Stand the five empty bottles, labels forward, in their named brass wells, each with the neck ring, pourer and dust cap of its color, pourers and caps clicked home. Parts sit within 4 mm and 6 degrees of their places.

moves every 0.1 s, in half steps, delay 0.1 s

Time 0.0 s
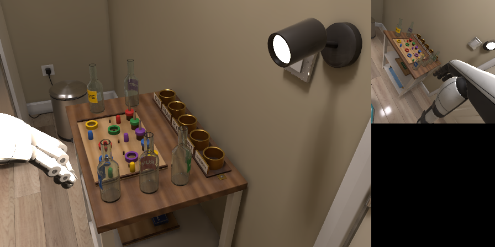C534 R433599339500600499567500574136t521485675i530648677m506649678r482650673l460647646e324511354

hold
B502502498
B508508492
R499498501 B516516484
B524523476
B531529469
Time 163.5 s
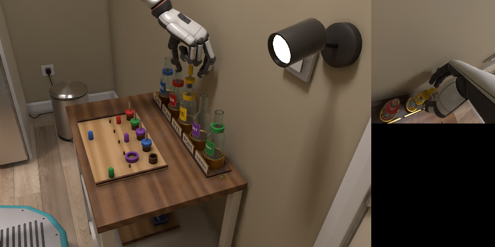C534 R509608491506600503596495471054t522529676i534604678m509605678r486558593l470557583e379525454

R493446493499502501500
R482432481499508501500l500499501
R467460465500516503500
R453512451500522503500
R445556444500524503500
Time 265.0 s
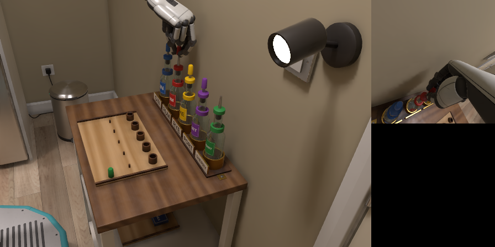C534 R499602515506600504593495463004t522553677i534577679m509579677r485561579l469560572e376526463

R499486499
hold
R500498497
hold
R497498497501500499500
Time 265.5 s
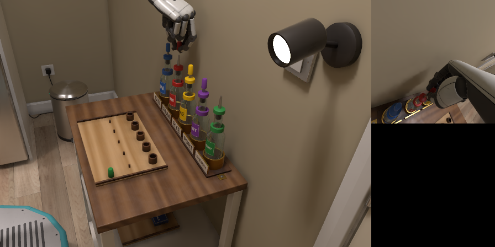C534 R499599515506600504593496463004t522553677i534577679m509579677r485561579l469560572e376526462

R500504497503500497500
R501512496504500498500
R501518496504500498500
R501516496504500496500
R498514496504500496500
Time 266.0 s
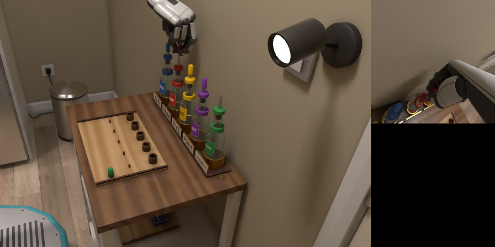C534 R499603515509599507593494463004t522553677i534577679m509579677r485561579l469560572e376525461

R498514496t501513496m500497499
R500518497
R500522497
R500524497
R497524497
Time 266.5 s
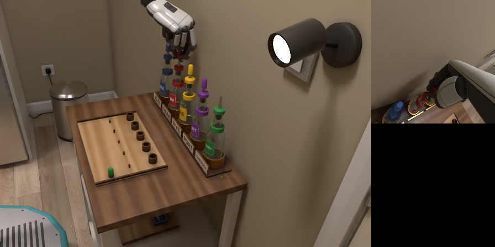C534 R500608515509599508593494463004t521553677i534576679m509580678r485561579l469560572e376526462

R497516497
hold
Rt502514496i497490496m500496499
Rt502516495i497489495m500495498
Rt502513496i498491496m500496498
Rt501504499i500497499m500499499
Rt500499500i500501500m500501500
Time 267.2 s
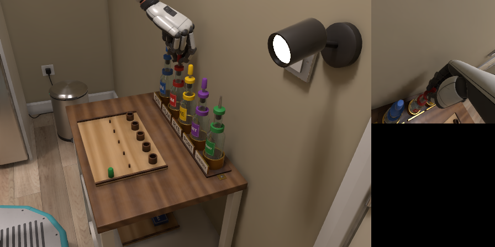C534 R500610515510599508593494463004t521553677i534576678m509580677r485561579l469560572e376526462

Rt500499500i500502500m500501500
Rt500498500i499502500m500502500
Rt500498500i500502500m500503500
Rt500495499i500507500m500506500r500499502l500499502
Rt501492500i500512500m500508501
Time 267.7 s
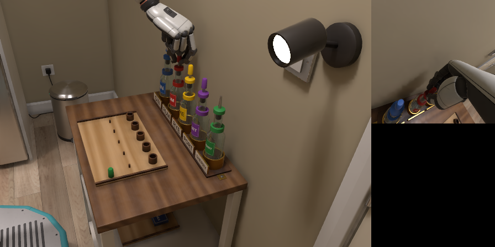C534 R499611515509599508593494463013t520548677i534581678m509584677r485561580l468559572e376526462

Rt501495500i500509500m500505501r500497508l501497507
Rr500498506l502496506
R499494499l501498507
R499478499r500500503l501500505
R499460499r500500503
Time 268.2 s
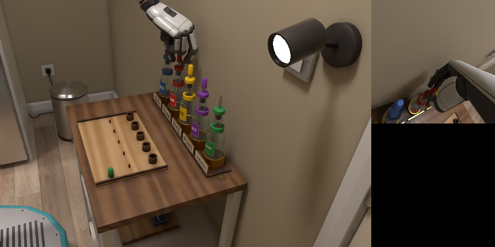C534 R500609515510599508593494463025t521543677i534590678m509589678r486558588l469556582e376526462

R501448499499502501500r500500503l501500503
R506450497497504503500r500500503
R515468492495510506500r500500503
R522490488492514509500
R524502489491516510500r500499502
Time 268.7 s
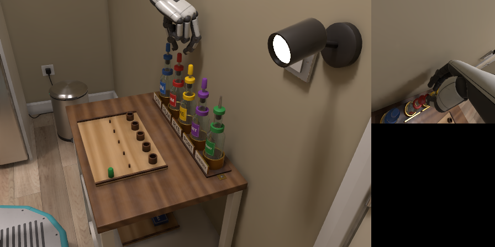C534 R502600513506600504590496457025t521543677i534590678m509589678r486558593l470556585e380529464

R521504489491514510500
R511512494495508506500
R503524497
R497530497
R498542496i500499500
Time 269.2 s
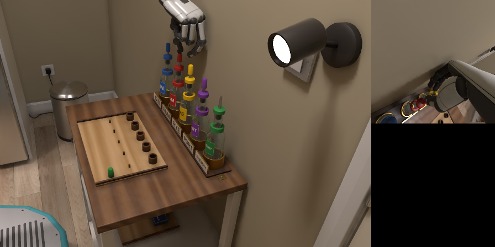C534 R505601512501600500587499451024t522544676i534590678m509589678r486557594l470556585e386535468

R498552496497500500500
R498560496
R500562494t500498501
R501558493t500496502
R501540493
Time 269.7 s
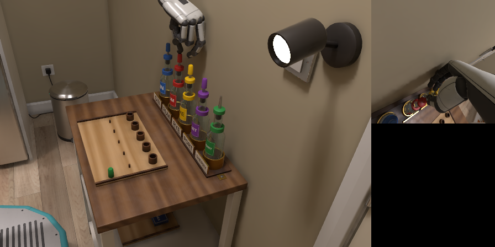C534 R505602512501600502587500451021t521546675i534589678m509589678r486557594l470556585e386535468

R500520494
R496502499494496497500t500495502
R489488503496492496500
R479486508497486497500t499496501
R474490511500482497500t499500500
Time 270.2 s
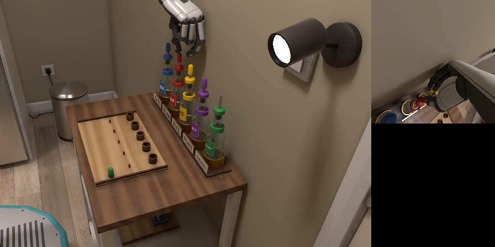C534 R503600513500600499590499456026t521541678i534589678m509589678r486557594l470556585e384533467

R476506508500486497500t500502500
R483524504499492499500t500503499
R493534502500496500500
R497532500
R497520497
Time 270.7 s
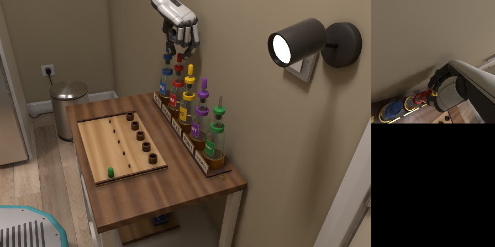C534 R500606515501600499593498463024t521544677i534589678m509589678r486557594l470556585e381530465

hold
hold
hold
Rt500503500i500497500m500496500
Rt500505500i500495500m500494500
Ri500494500m500494500
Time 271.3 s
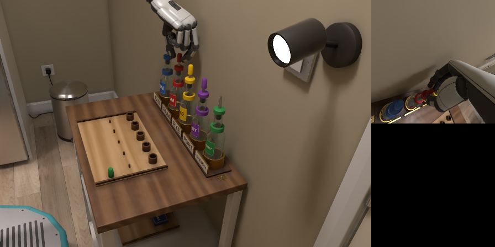C534 R499607515501600499593498463018t521546677i534586678m509586678r486557594l470556585e381530465

Rt500505500i500494500m500494500
Rt500504500i500494500m500494500
Rt500504500i500494500m500494500
Rt500499500i500499500m500494500
Rt500504499i499497499m500498499
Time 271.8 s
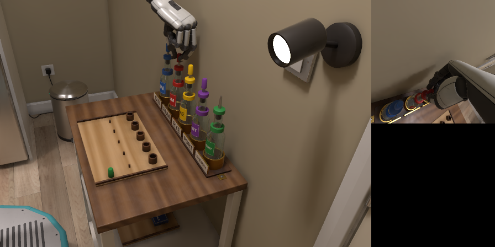C534 R499607515501600499593498463007t521550677i534579679m509577679r486557594l470556585e381530465

Rt501512496i498494497m500496497r500501497l500500497
Rt501516495i498493497m500496496r500500496l501500496
R499496499r500500496l501501496
R499488499i499493498m499494498r500500496l501501496
R499482499r500500496l501501496
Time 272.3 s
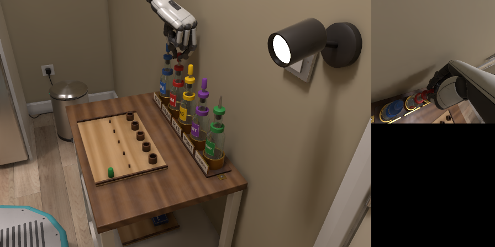C534 R499607515501600499593498463004t521553676i534579678m509577678r486557589l470556580e380530465

R499484499i498492498r500501496
Rm500494497r500501496l500501497
R500498497
Ri498492497r500501496l500501497
hold
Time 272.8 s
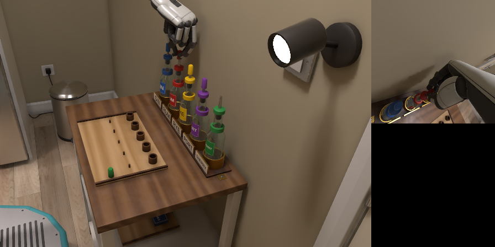C534 R500605515501600499593498463004t521552676i534579679m509577678r486558583l470558575e380530465

R497494497503500497500r499501497l500501498
R497492497507500493500
R497488494510500493500r499502498l500501499
R497490494510500493500
R498490496510500493500
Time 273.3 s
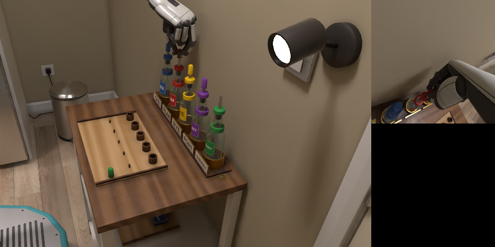C534 R500603515507600505593496463004t521552676i534579679m509577678r485560580l469559573e377527462

R497494497508500494500
R498494496
hold
hold
hold
R499496499497500500500
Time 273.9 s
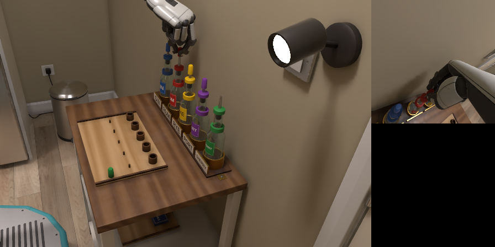C534 R500602515509599509593495463004t521552676i534579679m509577678r485560580l469559573e375525461

R499494499496500502500
R500494500494500503500
R500494500493500502500
R499498499
R499502499496500502500
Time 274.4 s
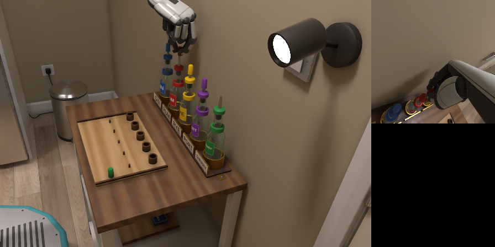C534 R500601515508600504593494463004t521552676i534579679m509577678r485560580l469559573e376526463

R499510499
R499520499
R497526497
R498526496
R499516499
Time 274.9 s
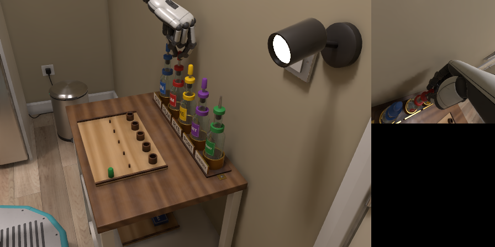C534 R500607515507600502593494463004t521552676i534579679m509577678r485560580l469559573e378527463

hold
Rt501514496i498491497r500501499
Rt502516495i498490496m500493497
Rt501513496i498492497m500495497
Rt500504499i499498499m500498499
Rt500499500i500501500m500501500r500499500
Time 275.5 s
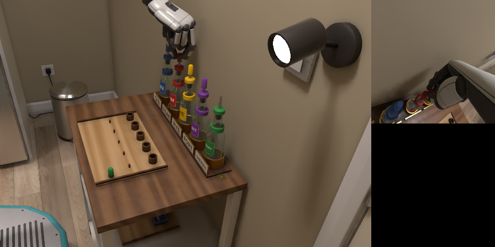C534 R500607515507600503593494463004t521552676i534579678m509577678r486561579l469559572e378528464

Rt500499500i500501500m500501500
Rt500498500i500502500m500502500
Rt500498500i500503500m500503500
Rt500495500i500507500m500508500r500500502l500499502
Rt500492500i500509500m500511500r500499502
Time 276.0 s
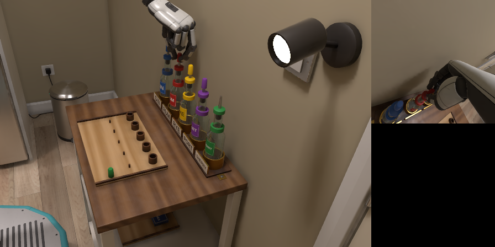C534 R500608515507600502593494463011t521549677i534582678m509580678r486560580l469559572e378528464

Rt500495500i500506500m500508500r500498508l501497507
Rt500499500r500499506l501499504
R500494497r500499504l501498507
R500480497r500500503l501499506
R500464497r500500503l501498504
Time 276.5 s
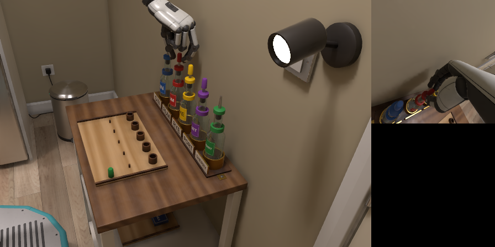C534 R500607515507600502593494463024t521544677i534589678m509590678r486557588l469556581e378527463

R505460494499504501500r500500503l501500502
R514468491499510504500r500500503
R522484488497514506500r500500503l500500501
R525494488496516507500r500500503
R521506489497514506500
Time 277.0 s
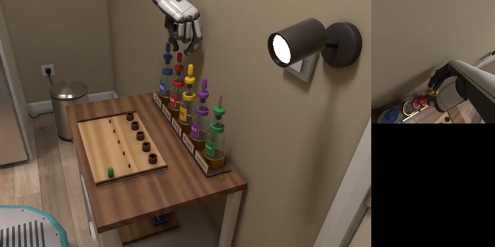C534 R503600513504600500590497456024t521544677i534589678m509590678r486557593l470555584e383533466

R512514492499508504500
R504520493499504501500
R501530496t500499500
R500540497
R498550496
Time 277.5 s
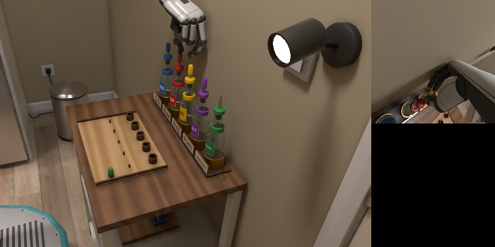C534 R506601512502600500587499450024t522544676i534589678m509590678r486557594l469555585e386535468

R498560496t500499501
R500570494
R500570494t500497502
R501566493
R503548494t501495503
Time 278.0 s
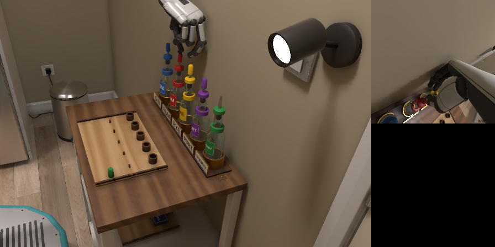C534 R505602512501600502587500451021t521547675i534589678m509590678r486557594l469555585e387535467

R501526496t501494503
R497506497493498499500t500494503
R490490502494492497500
R479488508496486496500
R472492512498482496500
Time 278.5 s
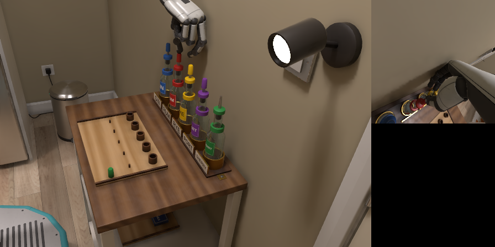C534 R505601512500600500589500454027t522541678i534589678m509590678r486557594l469555585e385534467

R475506510500484497500t500502499
R482522505500490497500t500503498
R492534500
R499532499500498500500
R499518499
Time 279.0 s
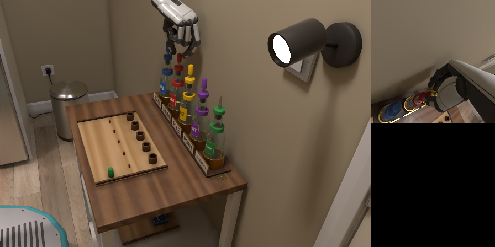C534 R500606514502600499593498463025t522543677i534589678m509590678r486557594l469555585e381530465

R497504497
hold
hold
Rt499502500i500496500m500498500
Rt499504500i500494500m500496500
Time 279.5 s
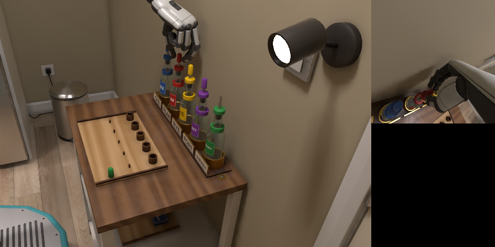C534 R500607514502600499593498463024t522544676i534589678m509589678r486557594l469555585e381530465

Rt500504500i500494499m500496500
Rt500504500i500494499m500495500
Rt500504500i500495500m500495500
Rt500504500m500495500
Rt500504500i500496500m500495500
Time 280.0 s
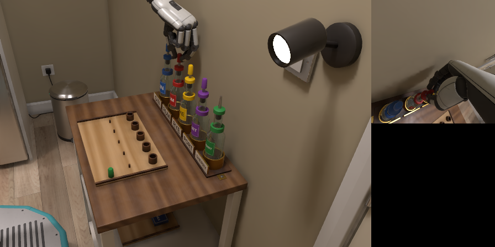C534 R500607514502600499593498463010t521550677i534580678m509581678r486557594l469555585e381530465

Rt500499500i500494500m500495500
Ri499499500m500495500
Rm500495500
Rt501508498i499497499m500499499r500500499
Rt501515497i499493498m500498498r500500496l501501497
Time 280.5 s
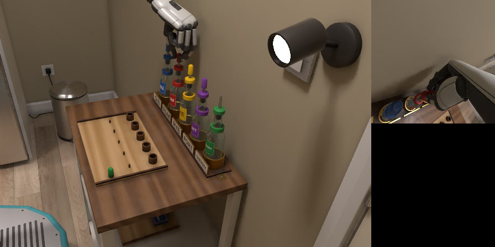C534 R500607514502600499593498463007t521548677i534578678m509576678r486557594l469555585e381530465

Rt501516495i499491497m500496497l501501496
R499490499t501514496r500500496
R499482499i498491497m499494497r500500496l501501496
R500482497t502514496m499493497r500500496
Rt502516495i497490497m499492496r500501496l501501497
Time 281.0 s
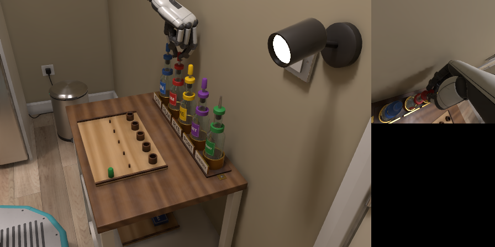C534 R500605514502600499593498463004t521551676i535577678m509577678r486557587l470557578e381530465

R499494499t502514496i497491497m500494497r500501496l500501497
R499494499t502516495m500493497r500501496l500501497
Rt502518494i497490496m499492496r499501496l500501497
Rt502519494i497489496r499501497l500501497
Rr499502498
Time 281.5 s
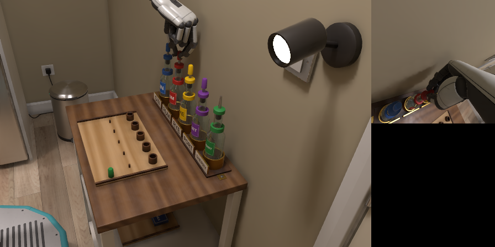C534 R500605514502600499593498463004t520551676i534576679m508576677r486559581l469559574e381530465

Rt503519494i498489496r500502498
R499498499500502500500
R499502499500504500500
R499506499500504500500
R499506499500504500500
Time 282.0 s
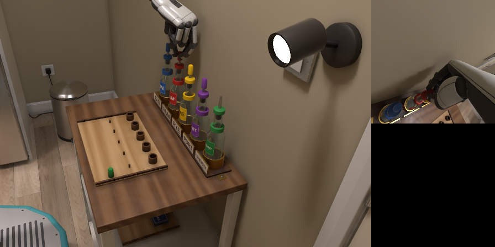C534 R500606515502600499592498461003t521552676i535576679m508576677r486560580l469559572e381531466

R497506497500506500500
R497506497500506500500
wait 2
R500502497t502514496i497492497m500495498
Rt501505499i499497499m500498499
R499502499t500499500i500501500m500501500
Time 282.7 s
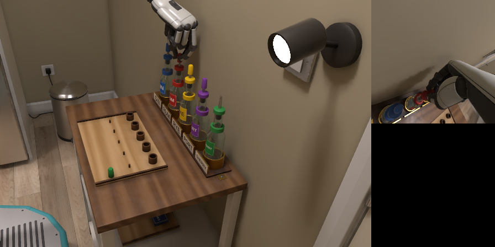C534 R500607514502600499591498458005t520550677i534577679m508576677r486560580l469559572e382531467

Rt500499500m500501500
Rt500499500i500502500m500502500
Rt500498500i500503500m500503500
Rt501495500i500507500m500507500r500499502l500499502
Rt501489499i499514499m500513500r500496504l501497504
Rt501492499i499511499r500498508l501498507
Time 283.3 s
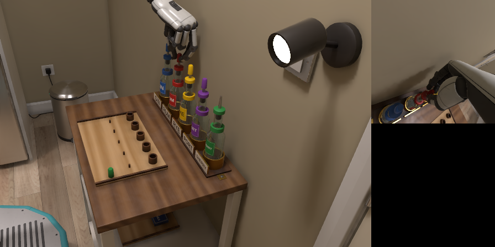C534 R500608515501600499591498458016t520545677i535583679m508583677r486559581l469558574e382532467

Rt501496500r500499506l501499505
R498494496t500501500i500501500r500500504l500499503
R498476496t500502500m501500500r500500503l500500502
R495458493t500502500r500500503l500500502
R485456472500492500500r500500503l501500502
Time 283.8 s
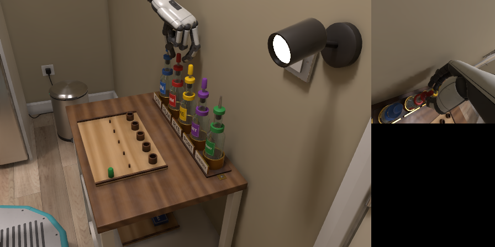C534 R500605514502600499591498458029t521541676i534591678m509592677r486557589l469556580e381531466

R471468446501482501500r500500503l501500502
R462500427501476501500r500500503l501500503
R457532417500474500500
R455550415501474501500
R455546415501474501500
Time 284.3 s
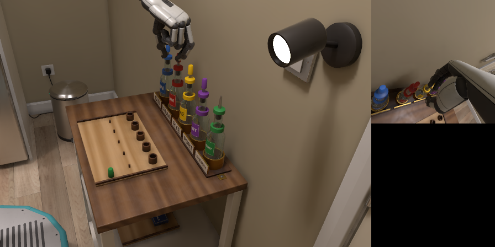C534 R491605498501600499597498477029t521541676i534591678m509591677r486557594l470556584e366518451

R455546415500474500500
R456546418500474500500
R455548415501474501500
R459544421501476501500
R463536434500480500500
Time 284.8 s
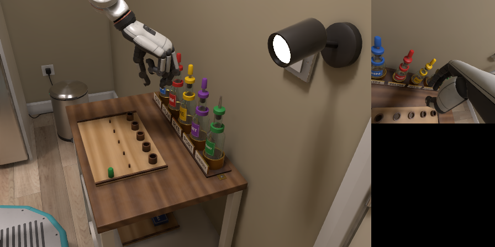C534 R480618475501600500600499502029t521541676i534591678m509591677r486557594l470556584e354513440

R472526450500486500500
R477522457501486501500
R477524460501486501500
R477522460500488500500
R477522460500488500500
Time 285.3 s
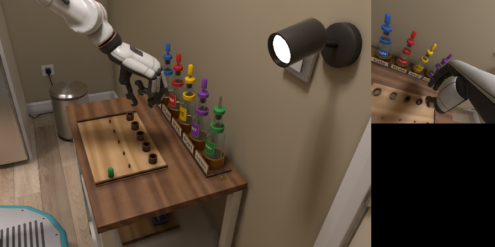C534 R472626462501600501599498517029t521541676i534591678m509591677r486557594l470556584e350512437

R478524458500486500500
R478524458500486500500
R479522461500486500500
R477522460500486500500
R477524460500486500500
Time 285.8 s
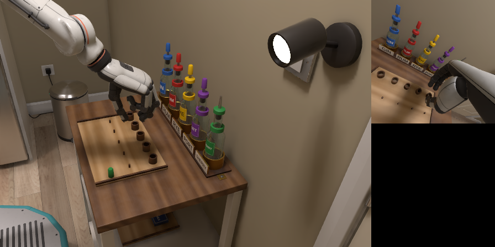C534 R467633451502600500596498530029t521541676i534591678m509591677r486557594l470556584e350512434

R477524460500486500500
R478524458500486500500
R478522458500486500500
R477524460500488500500
R477526457500486500500
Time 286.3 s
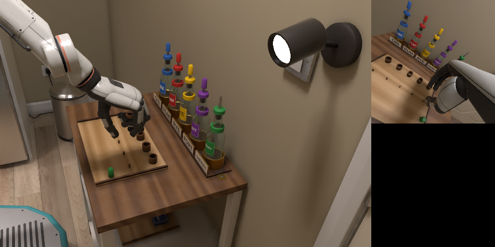C534 R461639439502600501591498542029t521541676i534591678m509591677r486557594l470556584e352512431

R471532446499482501500
R468540438499480501500
R475544453500484500500
R486538476500492500500
R494522495
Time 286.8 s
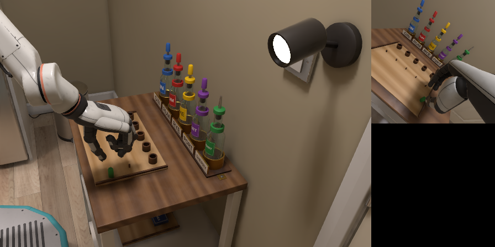C534 R454650426502600501584497555028t521541676i534591678m509591677r486557594l470556584e359514426

R499506499499500501500
hold
hold
hold
hold
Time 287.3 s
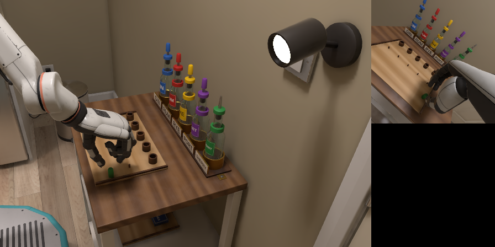C534 R454651426501600501584498555028t521541676i534591678m509591677r486557594l470556584e360514426

R497500503
hold
hold
hold
R500514497
R501530496
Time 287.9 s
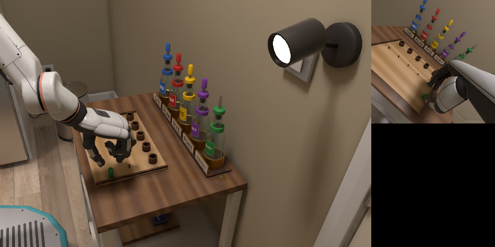C534 R454652426501600501584498555028t521541676i534591678m509591677r486557594l470556584e360515425

R498536496
R500534497
R499530499
R497524500
R497514500
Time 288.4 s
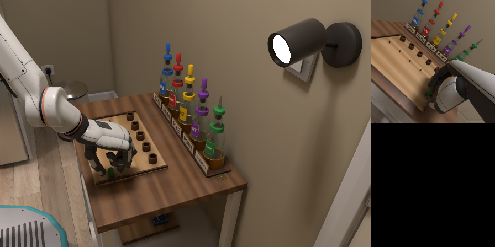C534 R454661425501600501583499555028t521541676i534591678m509591677r486557594l470556584e367518423

hold
hold
hold
Rt500504500i500496500m500496500
hold
Rt500504500i500496500m500496500
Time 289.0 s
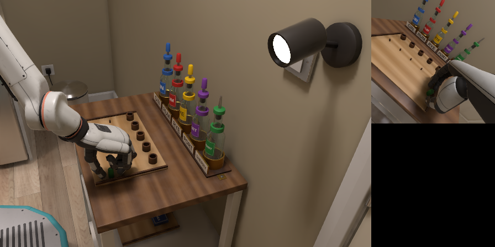C534 R454663425501600501583499555024t521543676i534589678m509589677r486557594l470556584e368518423

Rt500504500i500496500m500496500
Ri500496500m500496500
Rt500504500i500495500m500496500
Rt500504500i500495500m500496500
Rt500504500i500495500m500496500
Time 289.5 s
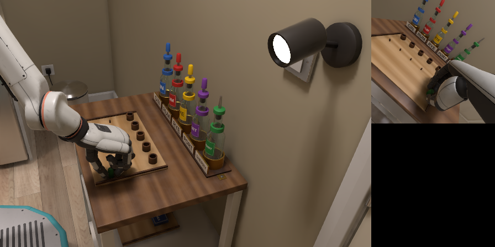C534 R454663425501600501583499555012t522549676i534582678m509583678r486557594l470556584e368518423

Rt500504500i500495500m500496500
Rt500499500i499500500m500495500
Rm500495500
Rt500505499i499496499m499499499
Rt501514497i499492498m499498498r500500497l500500498
